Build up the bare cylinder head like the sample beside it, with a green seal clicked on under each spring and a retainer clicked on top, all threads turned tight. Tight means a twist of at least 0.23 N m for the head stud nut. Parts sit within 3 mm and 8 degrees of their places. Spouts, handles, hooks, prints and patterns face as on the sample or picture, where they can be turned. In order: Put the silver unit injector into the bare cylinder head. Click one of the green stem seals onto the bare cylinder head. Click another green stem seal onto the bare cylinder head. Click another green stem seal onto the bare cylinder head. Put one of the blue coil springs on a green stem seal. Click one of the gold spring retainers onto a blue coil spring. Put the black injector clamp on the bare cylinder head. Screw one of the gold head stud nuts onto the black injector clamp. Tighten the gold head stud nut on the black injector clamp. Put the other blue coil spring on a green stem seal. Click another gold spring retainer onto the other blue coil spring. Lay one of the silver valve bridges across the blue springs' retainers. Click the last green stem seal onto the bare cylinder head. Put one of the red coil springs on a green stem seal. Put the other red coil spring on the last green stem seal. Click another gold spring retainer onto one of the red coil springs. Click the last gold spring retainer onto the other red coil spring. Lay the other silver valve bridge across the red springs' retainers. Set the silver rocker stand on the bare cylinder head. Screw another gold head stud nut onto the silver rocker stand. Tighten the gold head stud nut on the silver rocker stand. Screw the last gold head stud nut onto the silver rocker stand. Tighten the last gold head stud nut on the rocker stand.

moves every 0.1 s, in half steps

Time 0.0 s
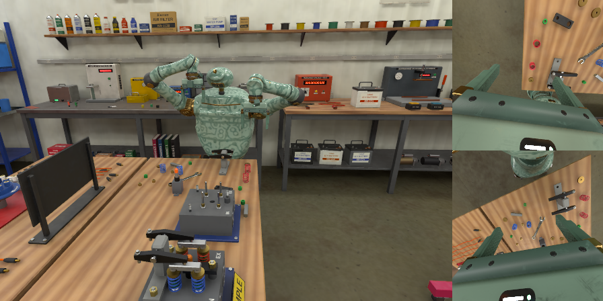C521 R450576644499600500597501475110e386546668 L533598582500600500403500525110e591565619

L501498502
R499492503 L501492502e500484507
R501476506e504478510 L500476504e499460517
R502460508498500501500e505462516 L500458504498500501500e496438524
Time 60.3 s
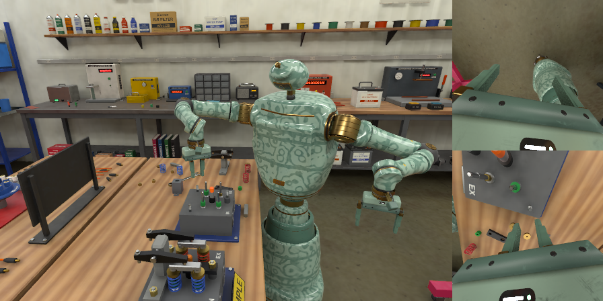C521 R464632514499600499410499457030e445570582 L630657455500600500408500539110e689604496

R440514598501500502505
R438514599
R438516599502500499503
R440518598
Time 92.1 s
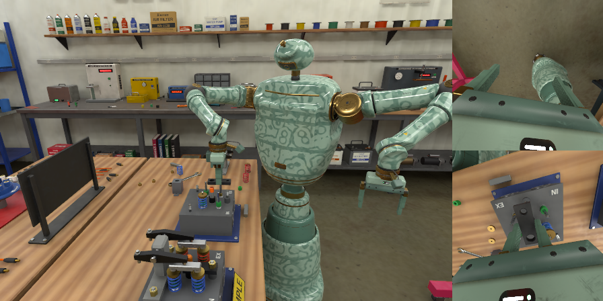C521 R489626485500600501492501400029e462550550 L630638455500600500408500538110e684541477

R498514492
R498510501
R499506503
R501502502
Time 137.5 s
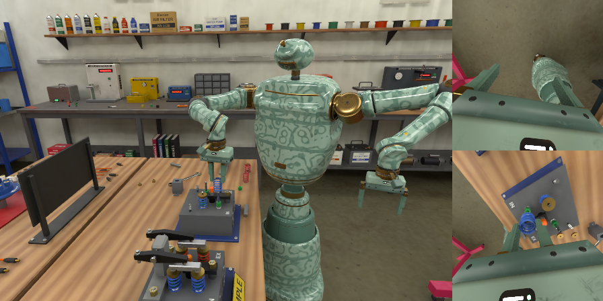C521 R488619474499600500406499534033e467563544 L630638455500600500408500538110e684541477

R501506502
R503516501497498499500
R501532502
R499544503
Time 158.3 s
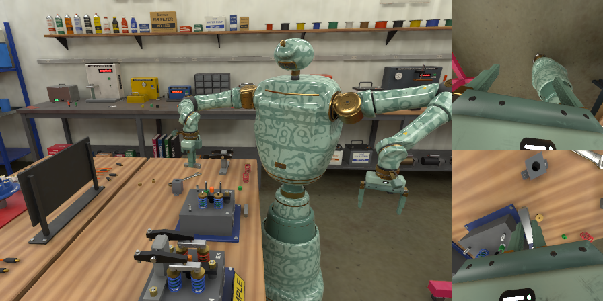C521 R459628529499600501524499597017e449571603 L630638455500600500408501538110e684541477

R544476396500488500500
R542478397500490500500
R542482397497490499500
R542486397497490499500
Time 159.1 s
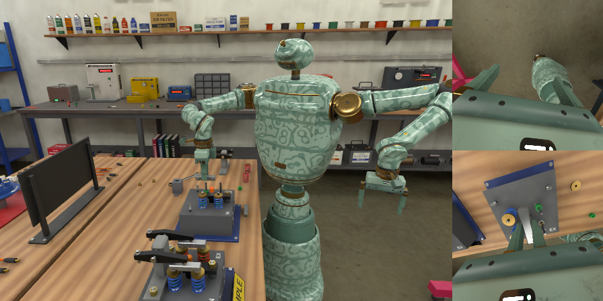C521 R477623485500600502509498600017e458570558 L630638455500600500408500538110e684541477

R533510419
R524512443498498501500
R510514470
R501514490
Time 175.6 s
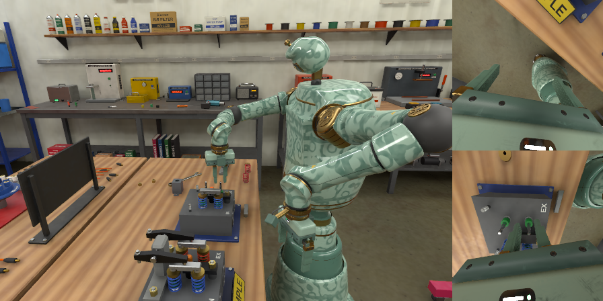C521 R490632501499600501598501519032e504578573 L541638400500600500469500595110e593541373

R513506598500500500503
R522520606
R529522604500500500504
R532524602
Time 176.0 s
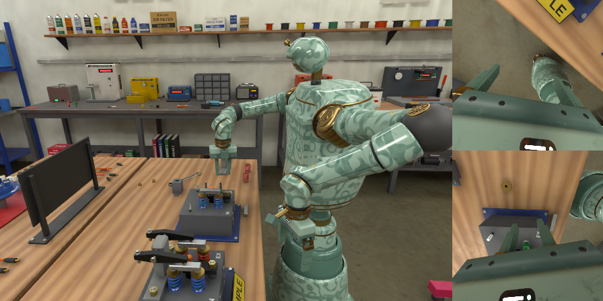C521 R493634522499600500598501519039e508580593 L541638400500600500469500595110e594541373

R534526601502500499504
R538526601
R542528599502500499504
R543528598
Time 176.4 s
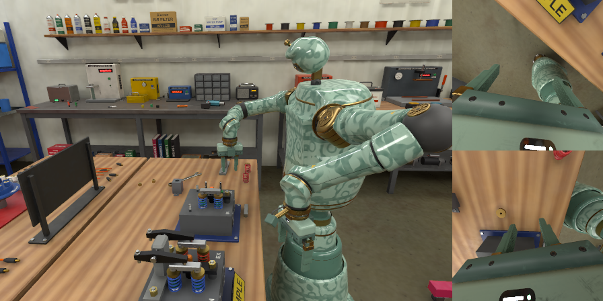C521 R501639543499600500598501519047e519581613 L541638400500600500469500595110e594541373

R544530595501500497504
R547530593
R551532591500502500504
R554534584
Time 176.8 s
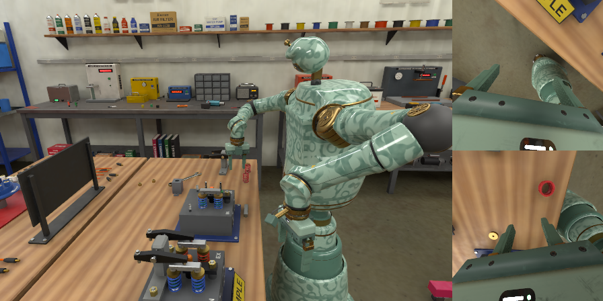C521 R511646562500600499598500518055e536581630 L541638400500600500469500595110e594541373

R553534575
R545528555
R534522533
R522516517
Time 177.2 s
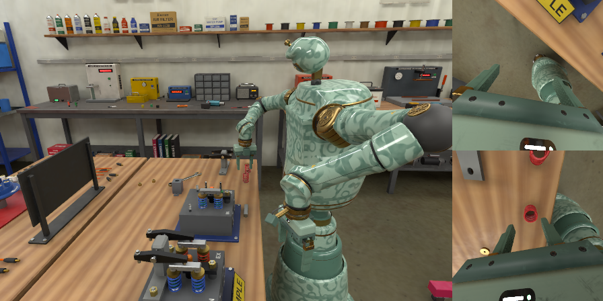C521 R521652574500600499598500518055e549579639 L541638400500600500469500595110e594541373

R511510507
R504506502
R502504499
hold
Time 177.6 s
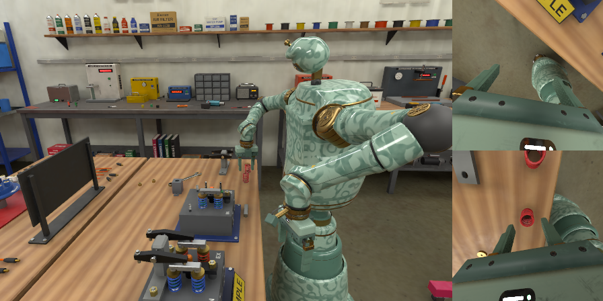C521 R522654575500600499598500518055e551579639 L541638400500600500469500595110e593541373

R500500500
hold
hold
R498518501502498499493
R498534501502498499489
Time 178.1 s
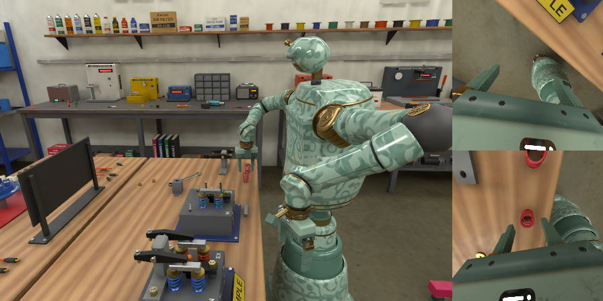C521 R522656575500600500598500519044e550580639 L541638400500600500469500595110e593541373

R498538501
R500528500
R500516500
hold
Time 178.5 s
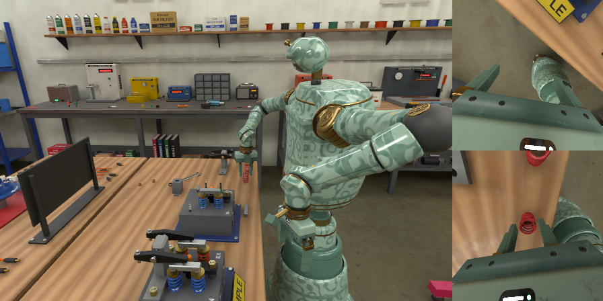C521 R522661575500600500598500519044e550583638 L541638400500600500469500595110e593541373

hold
R501500502500500500460
R501500502500500500460
R500500500500500500490
R500500500500500500490
R500500500500500500490
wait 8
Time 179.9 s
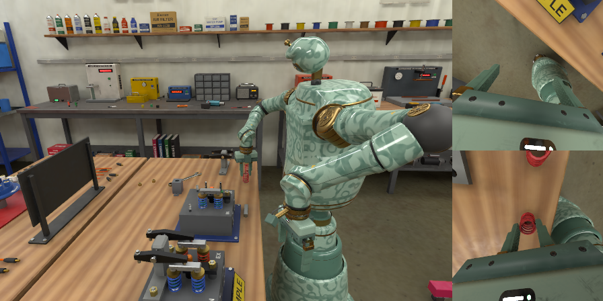C521 R522661575500600500598500519033e550583638 L541638400500600500469500595110e593541373

R496484493
R490466483
R478450460
R467442438e434498465
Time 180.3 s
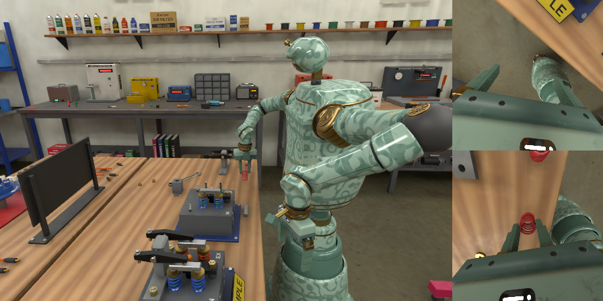C521 R519655571500600500598500519033e546583636 L541638400500600500469500595110e593541373

R458440423
R452442417
R451444413
R451448413
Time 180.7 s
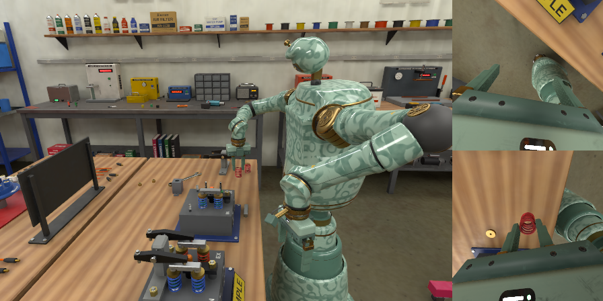C521 R510643554500600501598499519033e528582624 L541638400500600499469500595110e593541373

R451450413
R450452411
R449454412
R450454411
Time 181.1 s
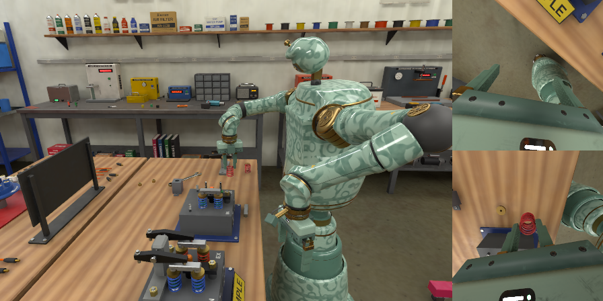C521 R500635538500600501598499519033e514580607 L541638400500600499469501595110e594541373

R449456409
R449458409
R447460410
R447460410
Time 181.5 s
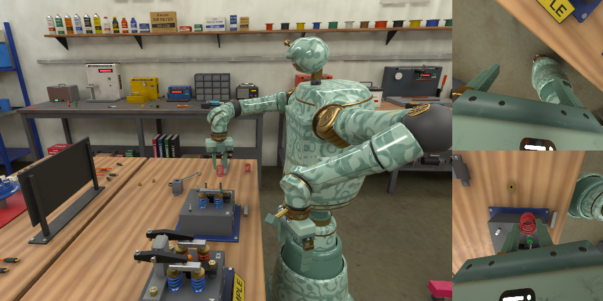C521 R488625517500600501598499519033e505574587 L541638400500600499469500595110e593541373

R449464409
R450468411
R458478427
R469490449498500504500
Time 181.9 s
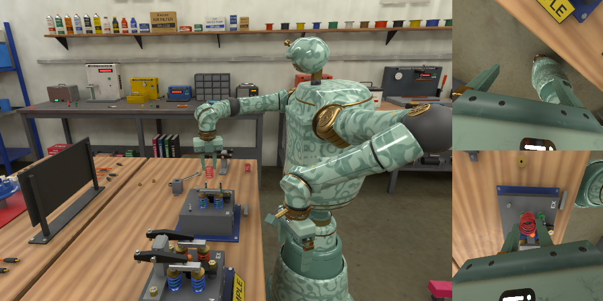C521 R478618499500600502598500519033e502568567 L541638400500600500469500595110e593541373

R483502475
R493510493
R498510501
R500506500
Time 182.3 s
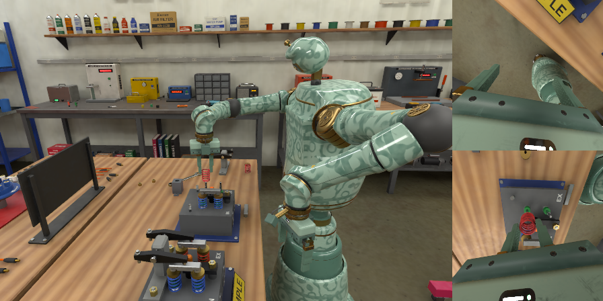C521 R476620496499600501598501519033e502568563 L541638400500600500469500595110e594541373

R501502502
hold
R501500502
hold
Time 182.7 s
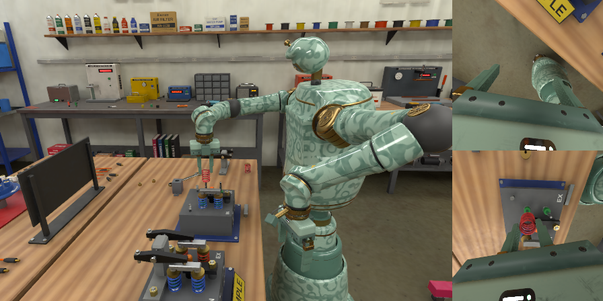C521 R476620496499600501598501519033e502569564 L541638400500600500469500595110e594541373

R500500500
R499502503
R497508507502500499500
R497524507
R499542503
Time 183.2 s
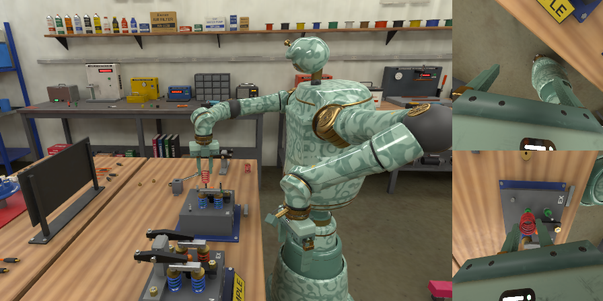C521 R475621497499600501598501519033e502570564 L541638400500600500469500595110e594541373

R501556502
R501560502
R501550502
R501536502
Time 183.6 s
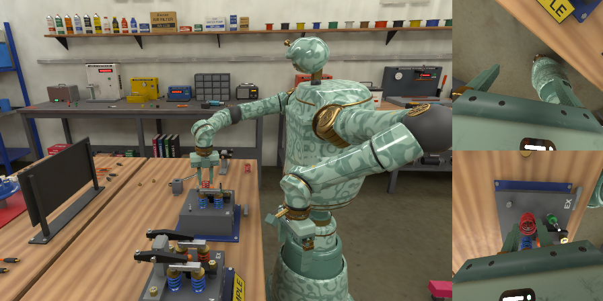C521 R475634497499600502598500519033e504577563 L541638400500600500469500595110e594541373

R500522500
R500514500
hold
hold
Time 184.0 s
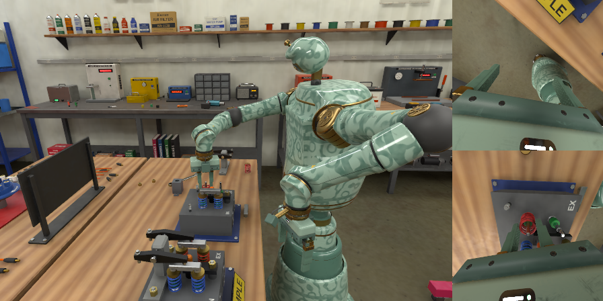C521 R475638497499600501598501519033e504579563 L541638400500600500469500595110e594541373

hold
R501500502500500500510
R501500502500500500508
hold
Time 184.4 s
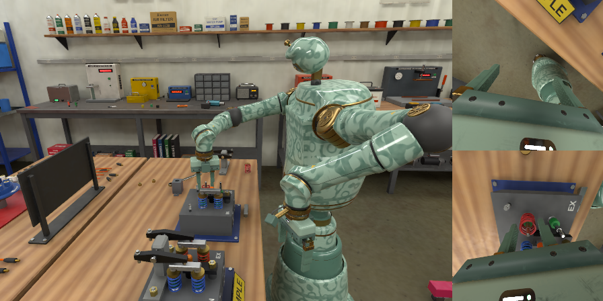C521 R475638497499600501598500519041e504579563 L541638400500600500469500595110e594541373

hold
R500494500
R500468504
R500446516
R506456552
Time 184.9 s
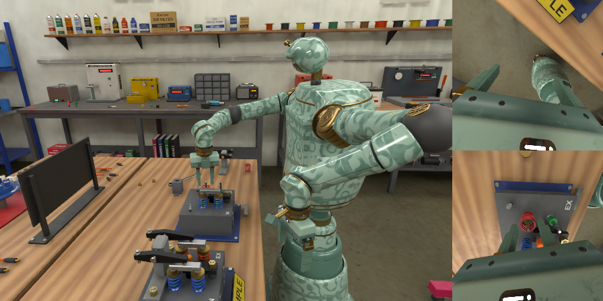C521 R475632498499600501598501519041e503576565 L541638400500600500469500595110e594541373

R512480589500500500503
R521498607500500500500
R529506609
R535512607
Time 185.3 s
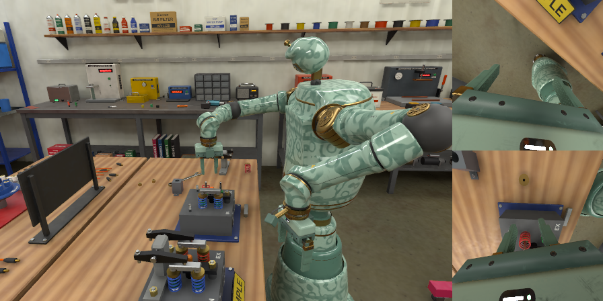C521 R479630518499600501598501519044e505575586 L541638400500600500469500595110e594541373

R539514605
R541518606
R543518605502500499504
R545518604
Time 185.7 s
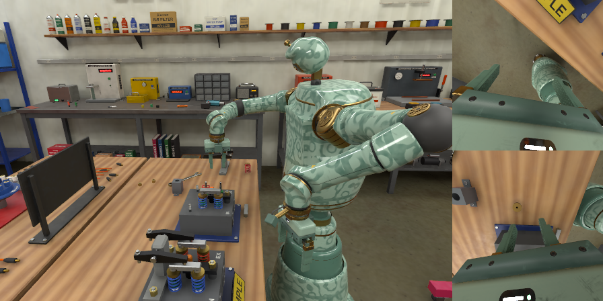C521 R487633539499600501598501519048e513577607 L541638400500600500469500595110e594541373

R546520603
R548520602
R549522599
R549522599
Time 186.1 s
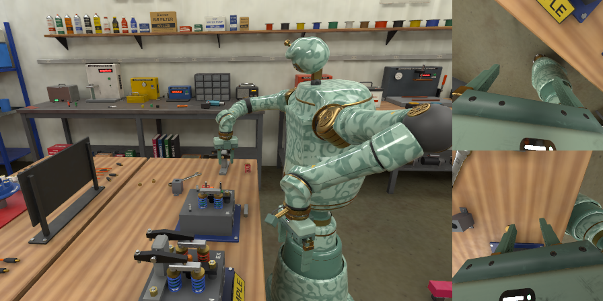C521 R496637558499600501598501519048e528577626 L541638400500600500469500595110e594541373

R551522598500500500504
R552524597
R554524596502500499503
R555526593
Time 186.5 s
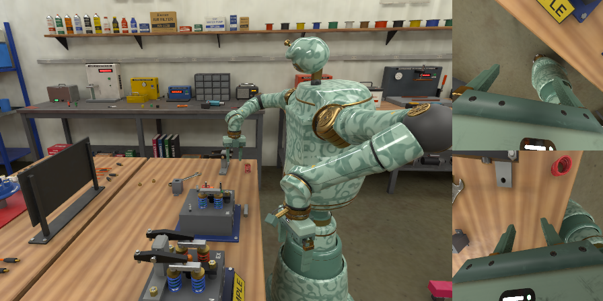C521 R508642581499600500598501519053e548574640 L541638400500600500469500595110e594541373

R555526590
R559528588
R561530580
R551526560
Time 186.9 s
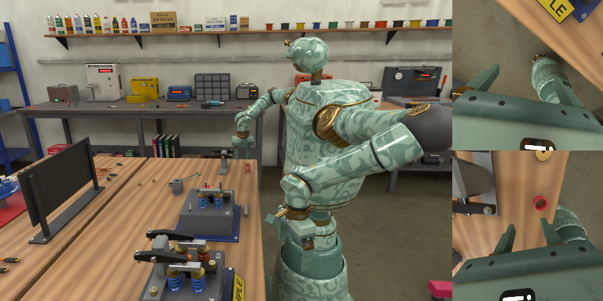C521 R518648597500600500598500519053e568567646 L541638400500600500469500595110e594541373

R538522540
R522516521
R512512509
R505506504
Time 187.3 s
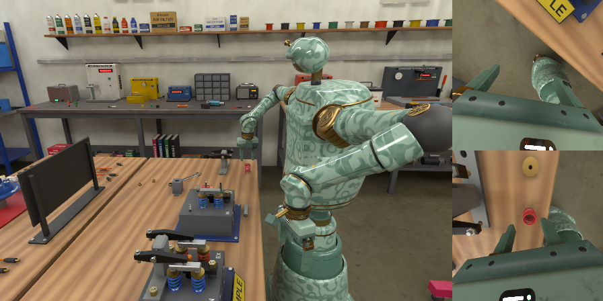C521 R526652604500600500598500519053e574564647 L541638400500600500469500595110e594541373

R503504501
hold
hold
hold
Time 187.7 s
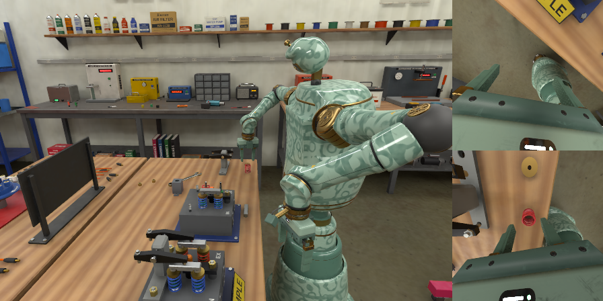C521 R526653604500600500598500519053e574564647 L541638400500600500469500595110e594541373

R502520499499500498495
R503540498499500498490
R503544498
R503534498498502501500
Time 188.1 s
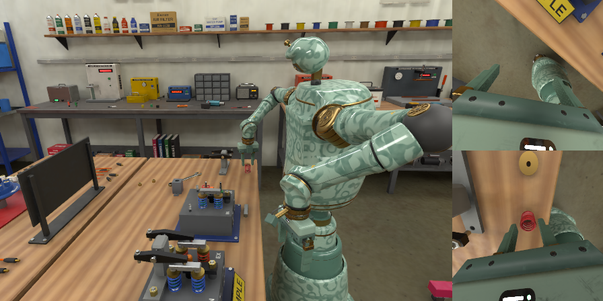C521 R527660604501600500598499519043e572567647 L541638400500600500469500595110e594541373

R502520499
hold
hold
R502498499500500500460
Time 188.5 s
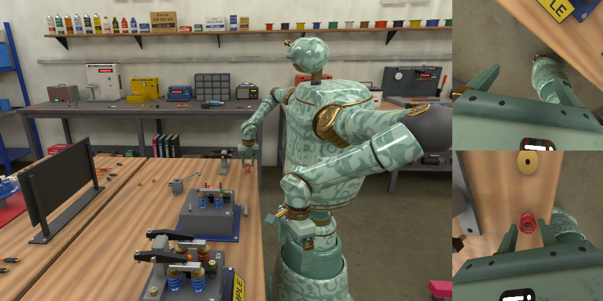C521 R527662604500600499598500518043e571568647 L541638400500600500469500595110e594541373

R502498499500500500460
R500500500500500500462
hold
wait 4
R498484492
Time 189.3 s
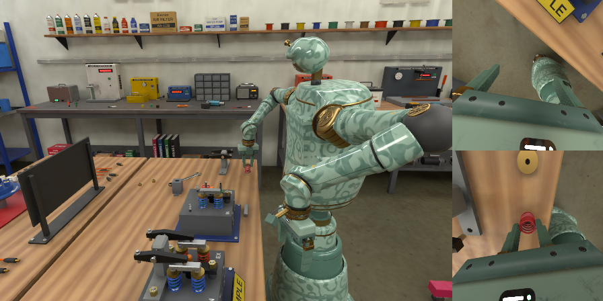C521 R527662604500600499598500518032e571568647 L541638400500600500469500595110e594541373

R495466480
R487454456
R477448432
R471448414
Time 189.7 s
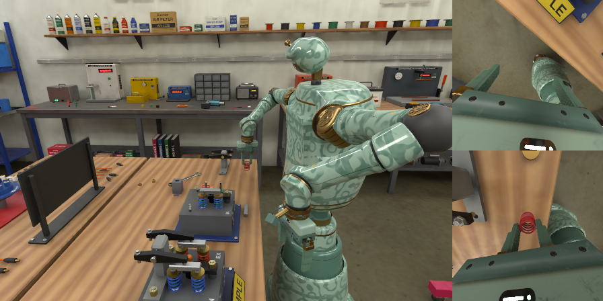C521 R525655597500600499598500518032e567569646 L541638400500600500469500595110e594541373

R469450407e420528476
R469454404
R468454405
R468456402
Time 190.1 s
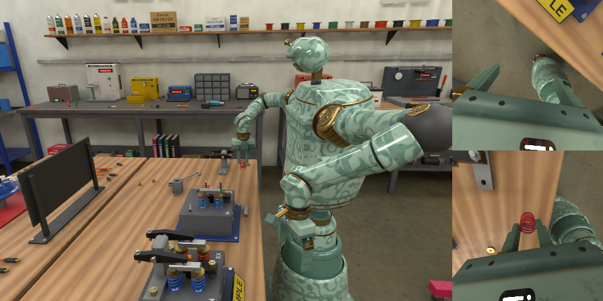C521 R518645578500600500598500518032e549575640 L541638400500600499469500595110e593541373

R468458402
R467460400
R467462400
R467462400e410498414
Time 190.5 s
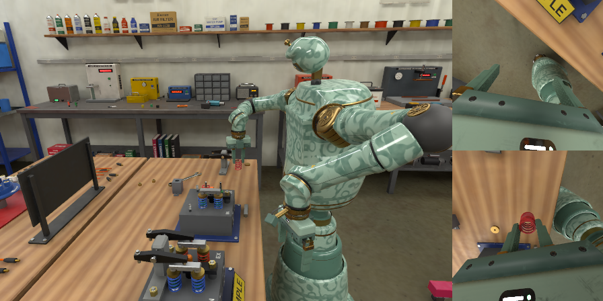C521 R511636558500600500598500518032e529579625 L541638400500600499469500595110e593541373

R468462402e419490414
R467464400
R467464400
R467464400
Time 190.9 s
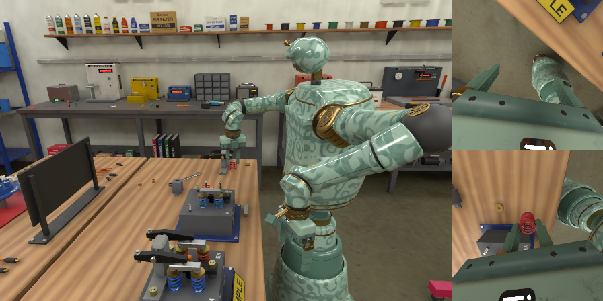C521 R503628535500600501598500518032e513576606 L541638400500600499469500595110e594541373

R467466400
R466468399
R466470399
R467472400
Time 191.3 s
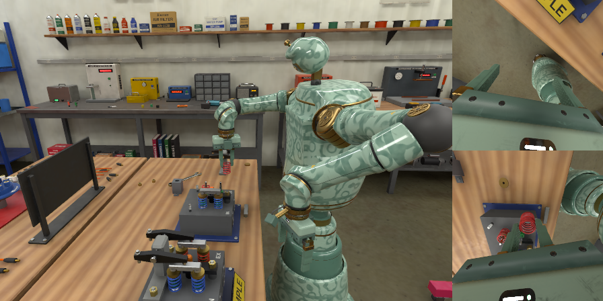C521 R496621513500600501598500518032e504572585 L541638400500600499469501595110e594541373

R469476404
R474484422
R481494446
R489504474
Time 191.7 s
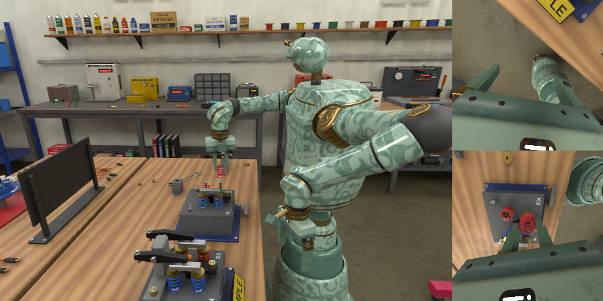C521 R490617497500600501598500518032e502569568 L541638400500600500469500595110e593541373

R496510493
R498510501
hold
R501502502
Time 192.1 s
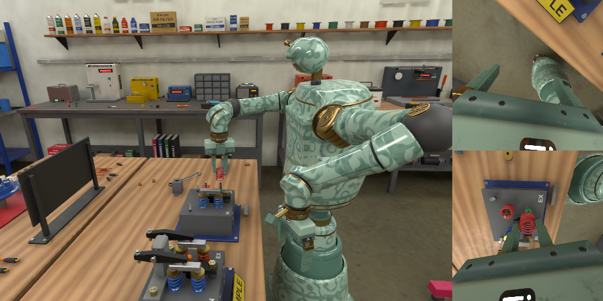C521 R490619496499600500598501518032e502570567 L541638400500600500469500595110e594541373

hold
hold
hold
R502506496499500498500
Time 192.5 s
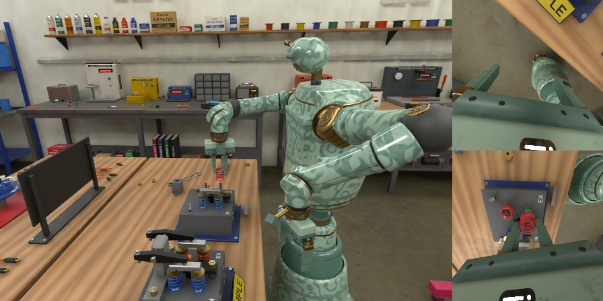C521 R490619496499600500598501518032e502570567 L541638400500600500469500595110e594541373

R504516495
R503532498
R501544502
R501554502
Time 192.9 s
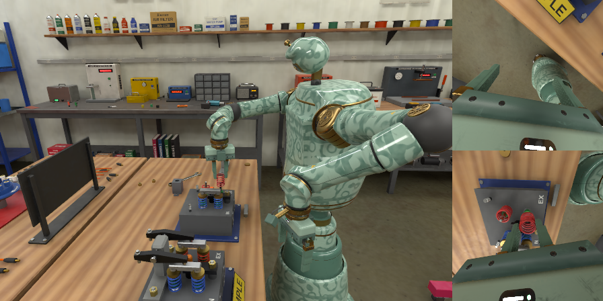C521 R490626495500600500598500518032e503574567 L541638400500600500469500595110e594541373

R500560500
R500552500
R500536500
R501522502
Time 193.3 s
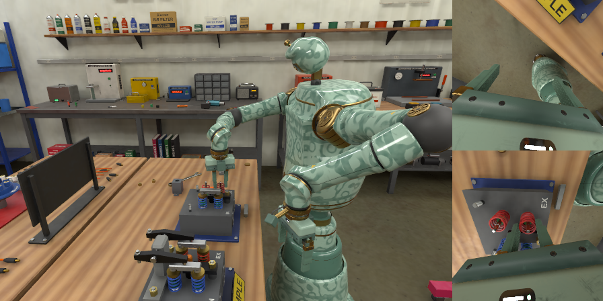C521 R490636495500600500598500518032e504580567 L541638400500600500469500595110e594541373

R501514502
hold
hold
hold
R500500500500500500510
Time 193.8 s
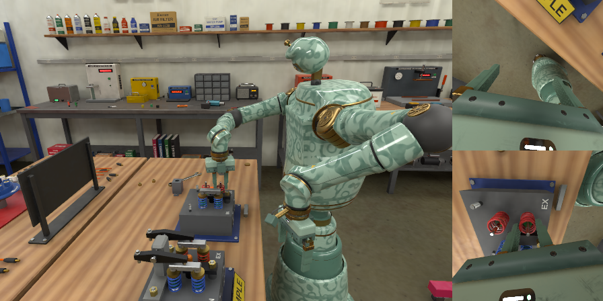C521 R490638495500600500598500518032e505582567 L541638400500600500469500595110e594541373

R500500500500500500509
hold
hold
R500480504
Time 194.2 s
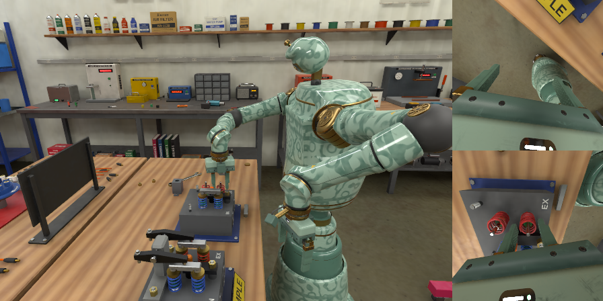C521 R490638495500600500598500518041e505582567 L541638400500600500469500595110e594541373

R500448507
R491444531500500500503
R476476568
R466516594500500500503
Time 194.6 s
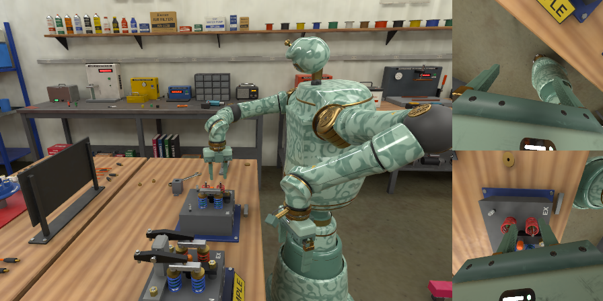C521 R487631505500600500598500518048e503576574 L541638400500600500469500595110e594541373

R464544599
R466560594500500500503
R470570589
R472578580502500499504
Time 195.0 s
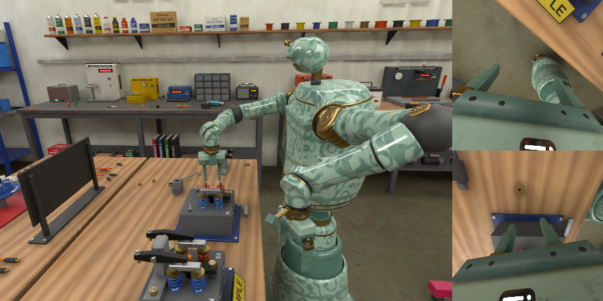C521 R480644524500600500598500518055e507582590 L541638400500600500469500595110e594541373

R475586574
R480582559
R486568542
R491550524
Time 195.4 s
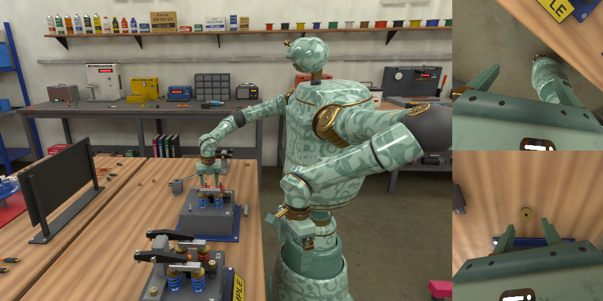C521 R476660535501600500598499519054e512589596 L541638400500600500469500595110e594541373

R497530511
R500516504
R500508500
R500504500
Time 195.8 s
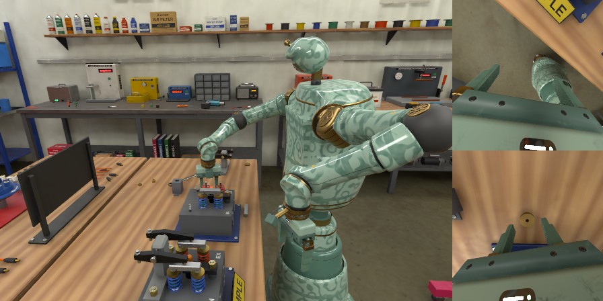C521 R476663536501600500598499519054e513592596 L541638400500600500469500595110e594541373

hold
hold
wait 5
R500512500498500501493
R501526502498500501489
